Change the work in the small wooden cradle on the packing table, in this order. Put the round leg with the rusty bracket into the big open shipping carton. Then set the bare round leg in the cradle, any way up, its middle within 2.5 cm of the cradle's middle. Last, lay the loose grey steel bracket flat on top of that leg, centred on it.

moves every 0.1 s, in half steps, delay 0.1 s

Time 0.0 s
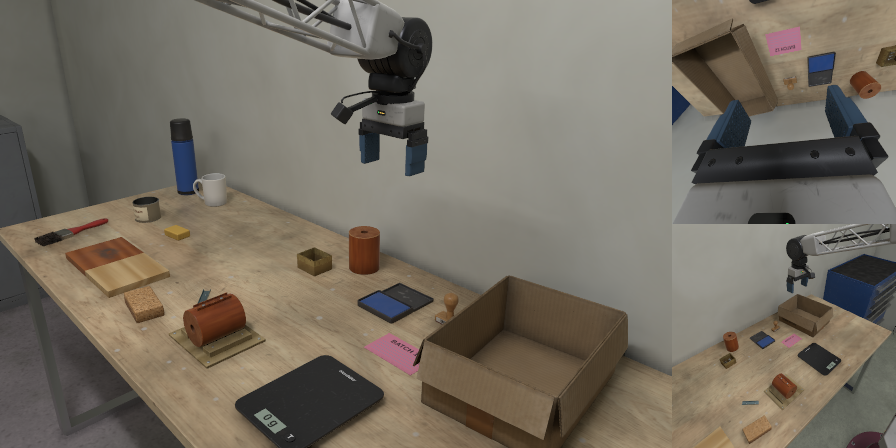C522 R526572492500600500434500575094e425483380

hold
R492504502
R476512505
R454522508
R430532511
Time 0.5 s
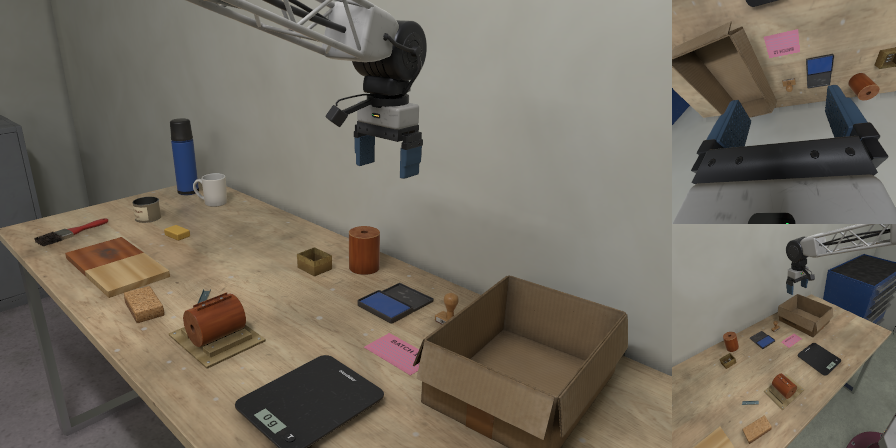C522 R523574493500600500434500575094e424482379

R414540513
R407546518
R403550516
R401548516
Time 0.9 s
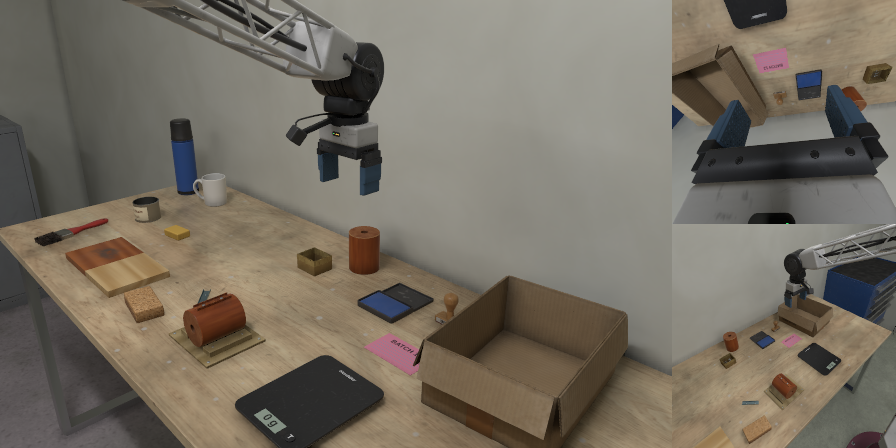C522 R505582496500600500434500575094e418481378

R403550516
R403552518
R403554518
R405554516
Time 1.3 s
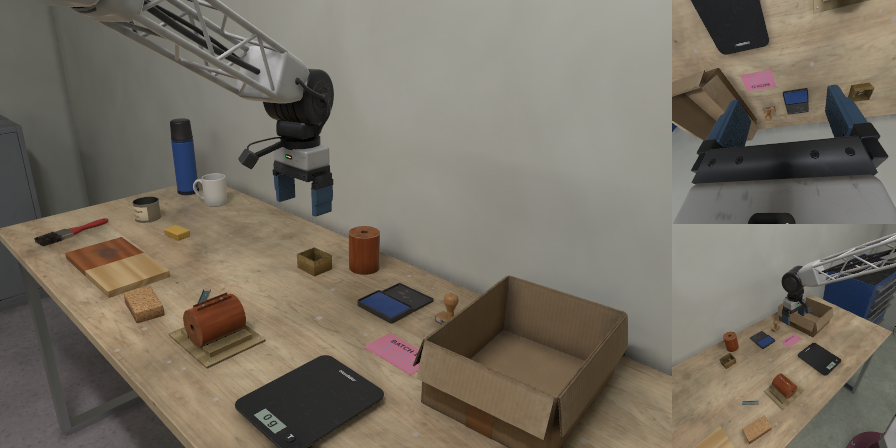C522 R484593500500600500434500575094e411480377

R405556516
R407556516
R409560515
R411562515
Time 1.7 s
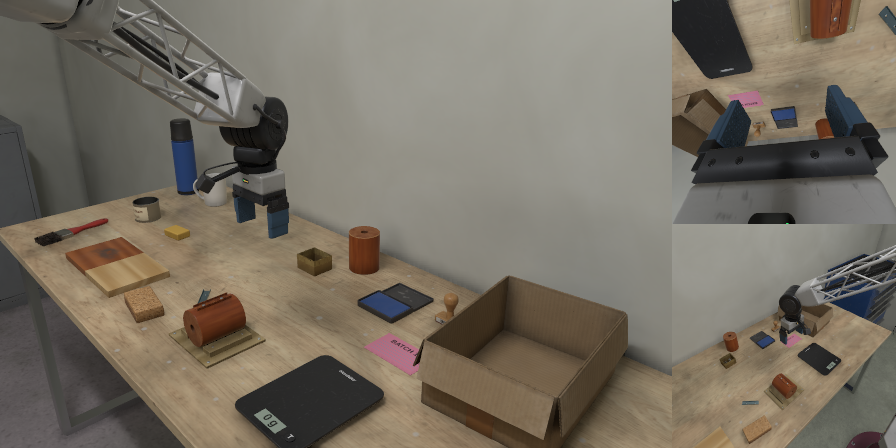C522 R464605503500600500434500575094e406481378

R411564515
R413566515
R418574513
R424578513
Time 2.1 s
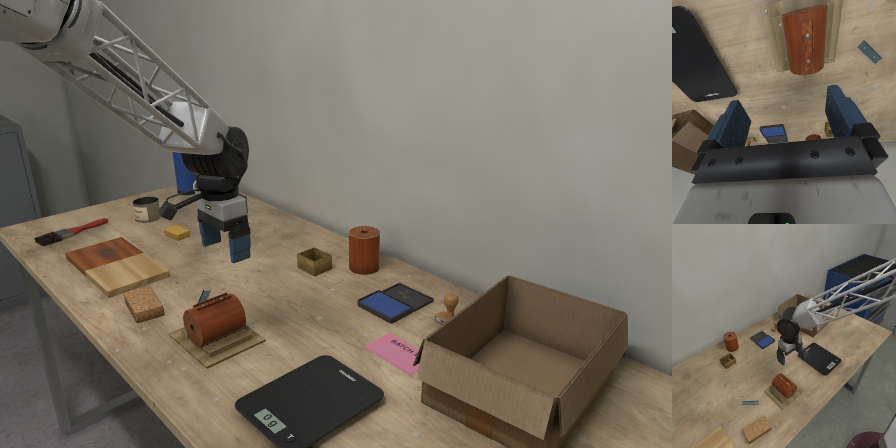C522 R446619506500600500434500575094e403483382

R438576510
R454572506
R472556503
R486542503
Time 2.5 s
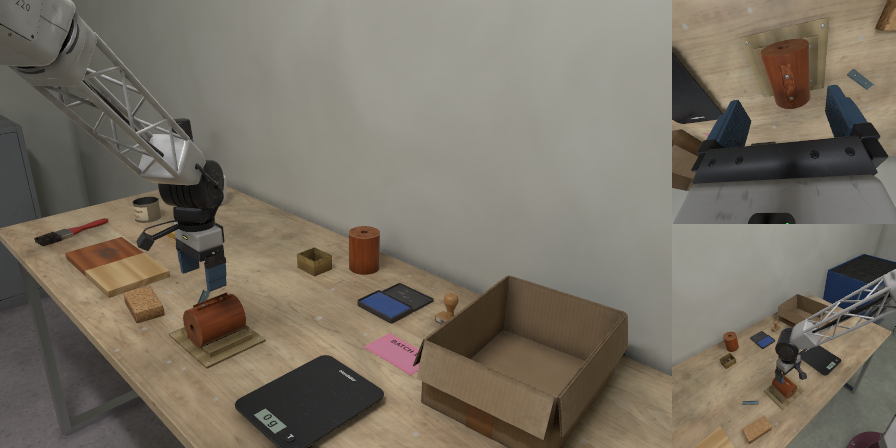C522 R434634508500600500434500575094e402486390

R496524502
hold
R500502500
hold
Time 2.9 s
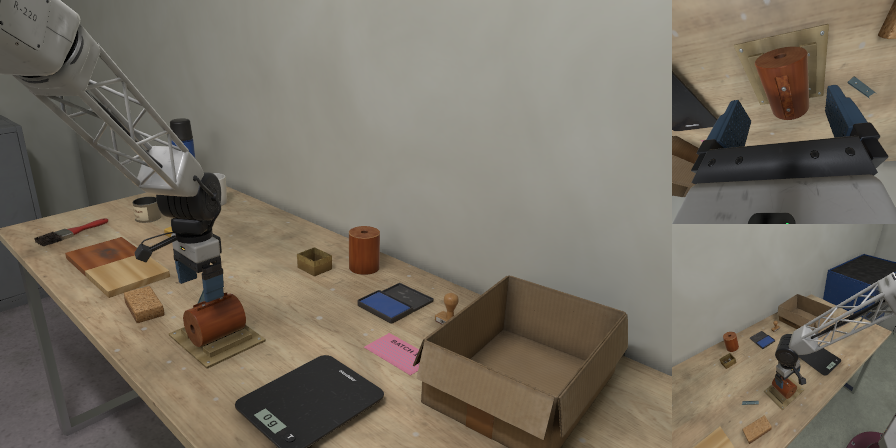C522 R433639509500600500434500575094e402488393

hold
R502500502
R504510504
R508524506
R512544510
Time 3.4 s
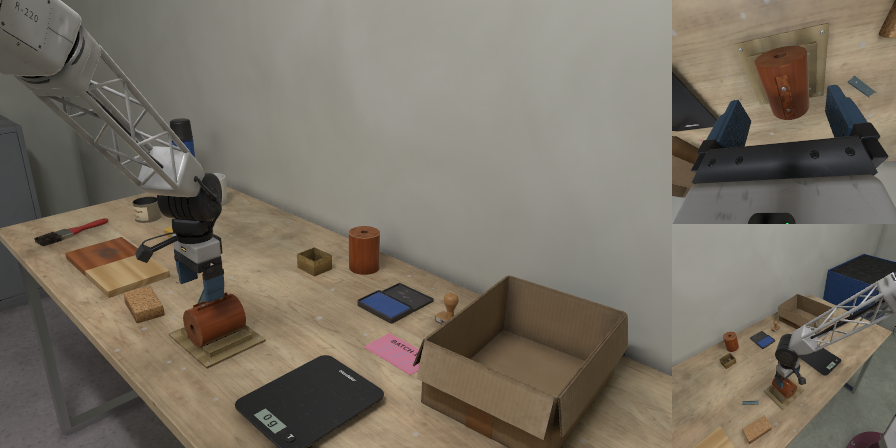C522 R433640509500600500434500575094e402488394

R514558511
R514566511
R512566510
R508556508
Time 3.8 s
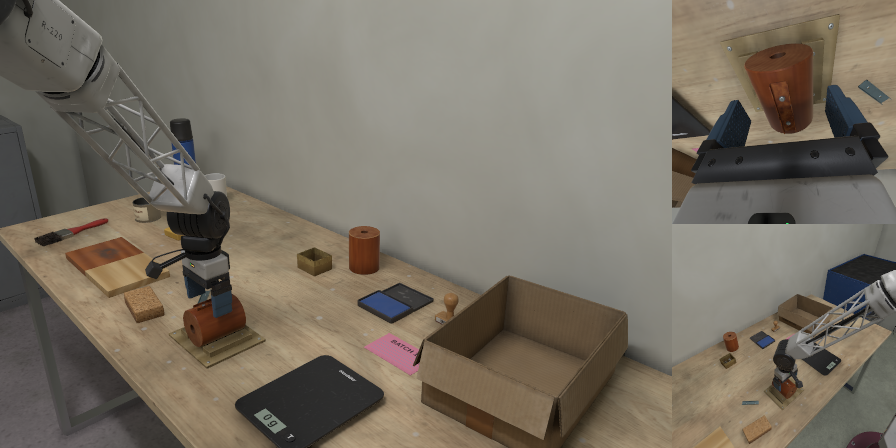C522 R436651511500600500434500575094e405493402

R504544504
R500530502
R500520500
hold
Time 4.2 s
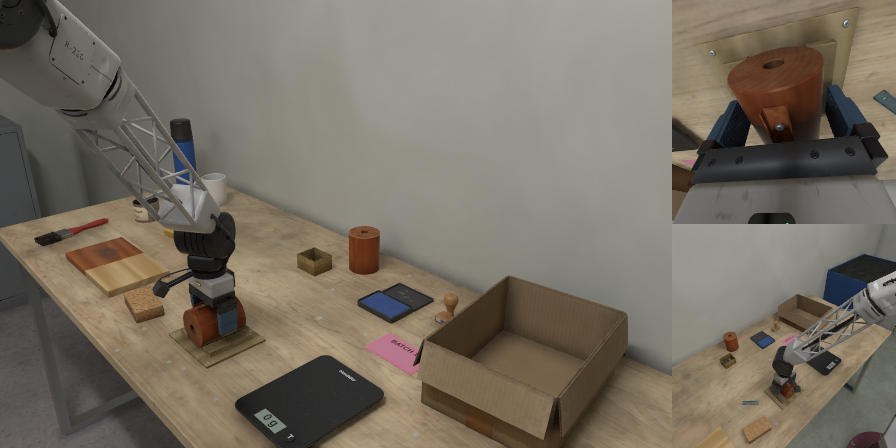C522 R437660512500600500434500575094e408497409

hold
R500500500500502500474
hold
R500500500500500500500
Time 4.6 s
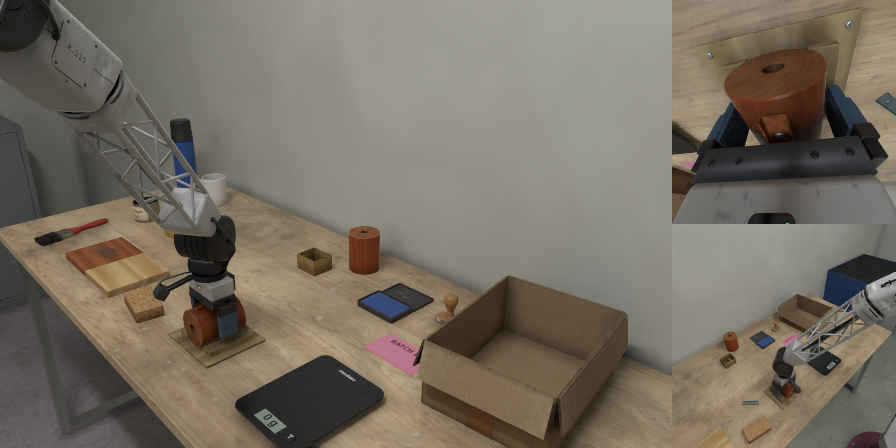C522 R437662512500600500434500575094e408497410

hold
hold
hold
hold
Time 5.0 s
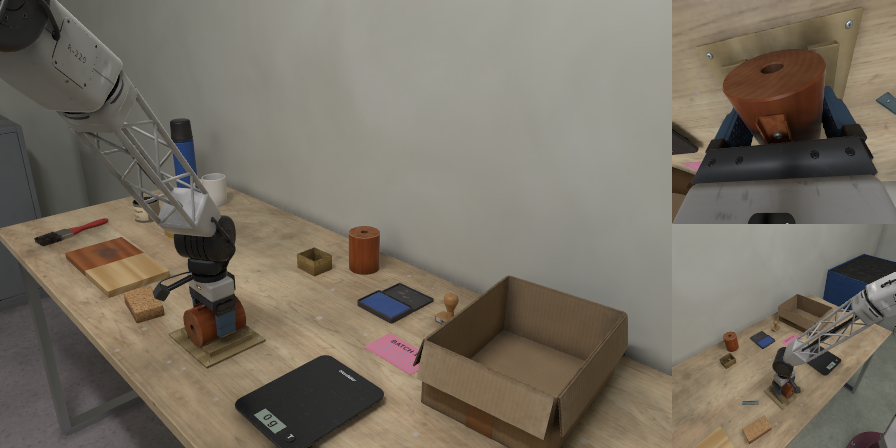C522 R437662512500600500434500575080e408497410

hold
R500484500
R502464500
R518440497
R538424491
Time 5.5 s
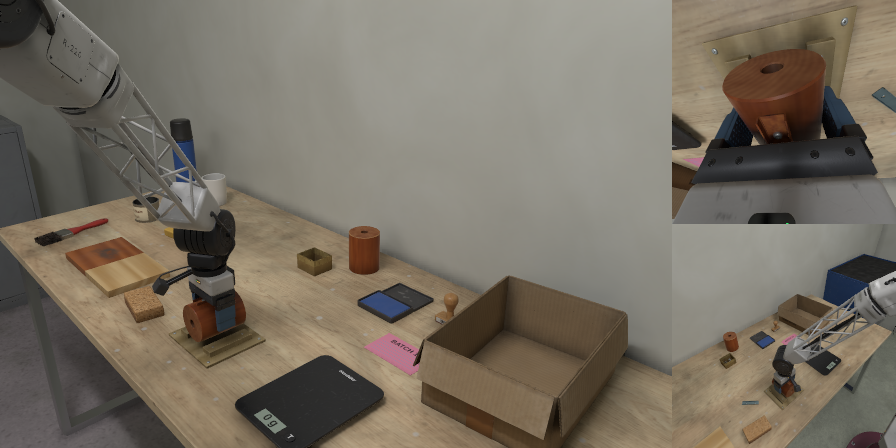C522 R438657512500600500434500575080e407496408

R565426484
R587438479
R599450476
R603458474500498500500
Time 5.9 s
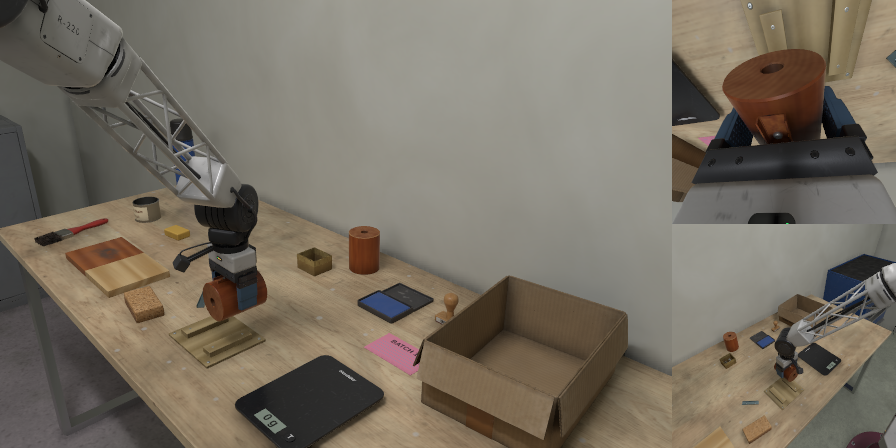C522 R452643508500600500434500575080e409491399

R605462472
R605462474500498498500
R605462474500496498500
R605464474
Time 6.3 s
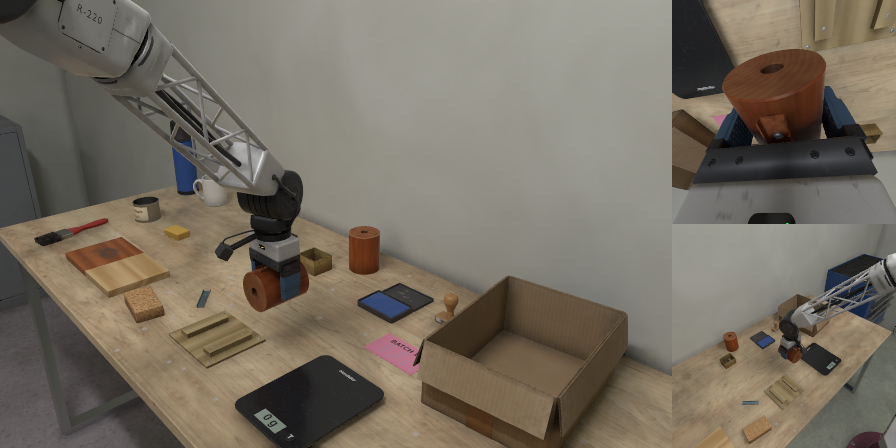C522 R474635503500600500433500574080e416489394

R605464474500498500500
R607464474500498500500
R607462474500496500500
R605462474
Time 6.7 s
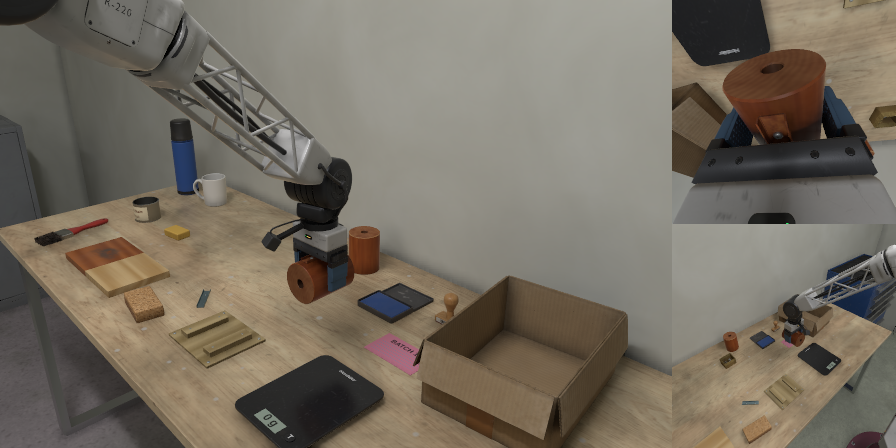C522 R496628497499600500431499573080e423489391

R605464474498498498500
R605468474498496498500
R607472474
R609478474500498500500
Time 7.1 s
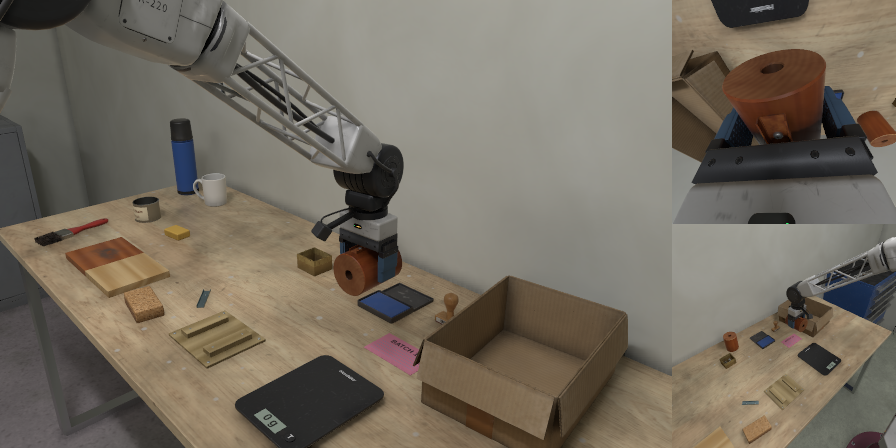C522 R519621491500600500429500571080e431490390

R609486472500498500500
R609494472500496500500
R609504474
R609508474500496498500
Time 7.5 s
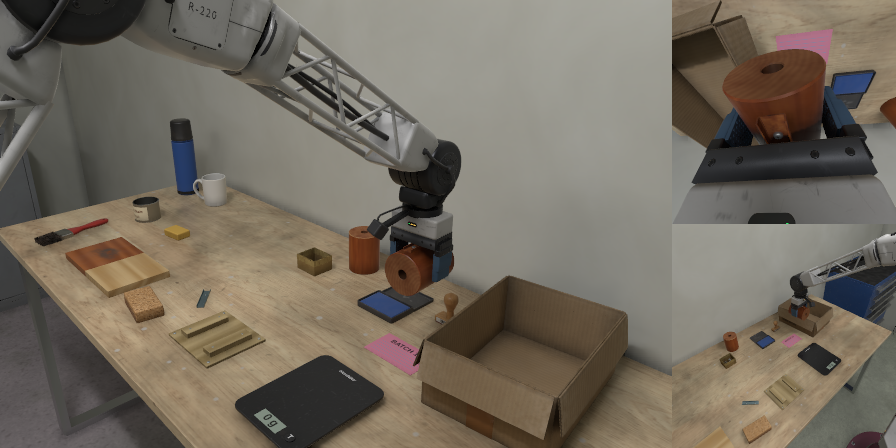C522 R541619486499600500428500569080e441494390

R609514474
R609520474
R605530474500498500500
R601540474500496500500
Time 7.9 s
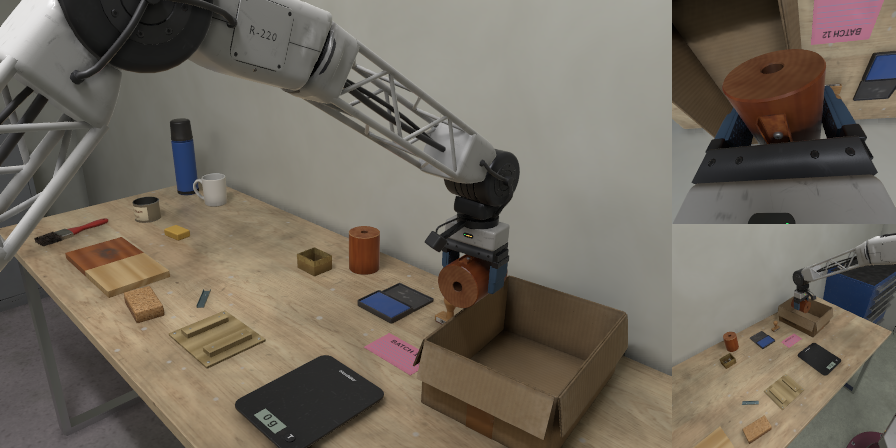C522 R564623480500600500427500568080e455500393

R595554476
R587566479
R573582483
R558592486
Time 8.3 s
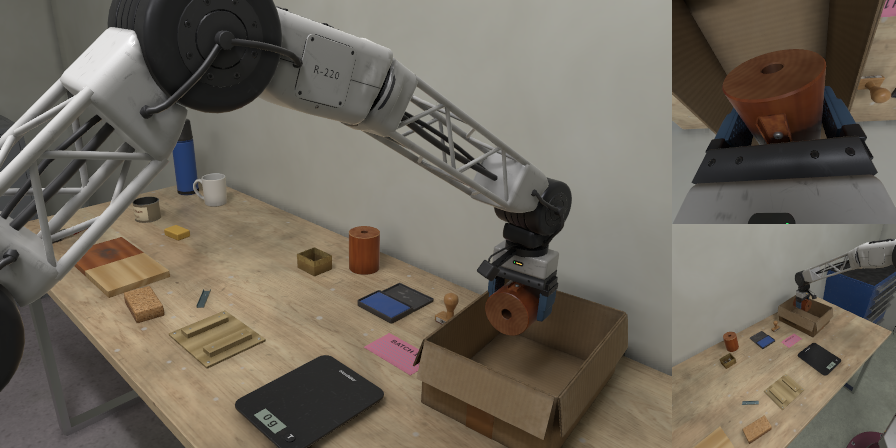C522 R584634475499600500426500567080e469509396

R538596491
R522592495
R510576500
R504556500
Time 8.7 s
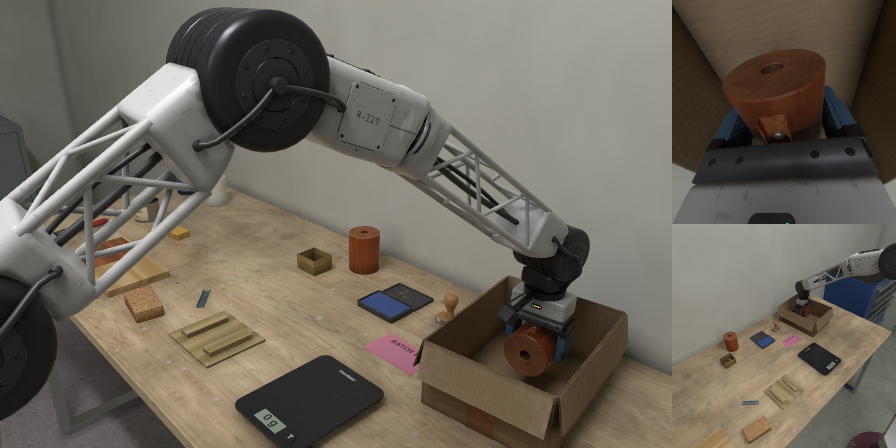C522 R591654473500600499426500567080e481520399

R500536500
R498524500
R498510502
R500502502
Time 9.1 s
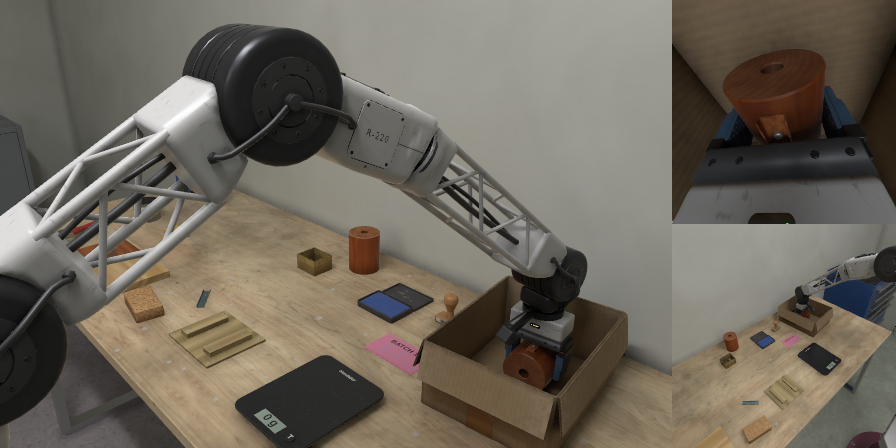C522 R592661473500600500426500567080e484524401

R500502500500498500500
hold
hold
R500498500
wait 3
